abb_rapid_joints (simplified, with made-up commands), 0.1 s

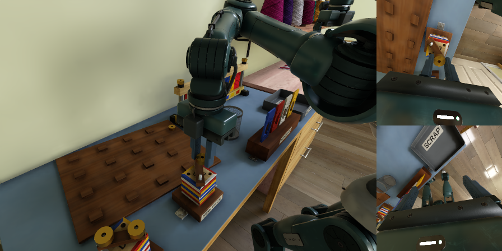R joints 113 35 -86 104 -67 102 -108, 400 -116 302, 0 0 -100, 0 -100 0, 110. L joints 104 10 86 138 -100 -81 152, 103 479 153, 0 0 -100, -87 -50 0, 27. Torso joints 409. Base. Camera -196 607 439, 81 -25 -53, -29 -96 2
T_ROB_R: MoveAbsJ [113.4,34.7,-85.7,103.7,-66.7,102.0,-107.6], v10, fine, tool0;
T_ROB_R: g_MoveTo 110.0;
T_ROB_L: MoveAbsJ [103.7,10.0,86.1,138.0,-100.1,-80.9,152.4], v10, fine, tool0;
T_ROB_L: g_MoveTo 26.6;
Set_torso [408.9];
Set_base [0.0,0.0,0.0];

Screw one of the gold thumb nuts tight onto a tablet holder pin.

T_ROB_L: MoveAbsJ [103.9,11.5,85.4,138.5,-100.3,-80.9,152.2], v80, fine, tool0;
T_ROB_L: g_MoveTo 13.7;
Set_base [0.0,0.1,0.0];
